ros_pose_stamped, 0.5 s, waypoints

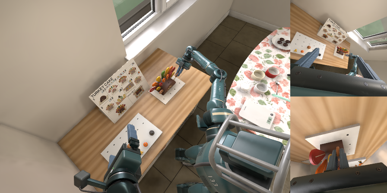R 184 -693 83, 42 46 -79, -75 67 -1, 8. L 449 -23 651, 22 -74 -63, -51 -64 57, 110. Base. Camera 338 65 1114, 9 -47 -88, -100 -4 -8
right_pose: {position: {x: 0.1840, y: -0.6934, z: 0.0830}, orientation: {x: -0.387, y: 0.862, z: 0.130, w: 0.300}}
right_gripper: {position: 0.0080}
left_pose: {position: {x: 0.4489, y: -0.0235, z: 0.6513}, orientation: {x: 0.882, y: -0.199, z: 0.211, w: 0.372}}
left_gripper: {position: 0.1100}
base: {forward: 0.0000, left: 0.0000, turn_left: 0.000}

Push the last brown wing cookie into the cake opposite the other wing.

right_pose: {position: {x: 0.1916, y: -0.6845, z: 0.0757}, orientation: {x: -0.387, y: 0.861, z: 0.132, w: 0.303}}
right_gripper: {position: 0.0059}
base: {forward: 0.0001, left: 0.0001, turn_left: 0.000}
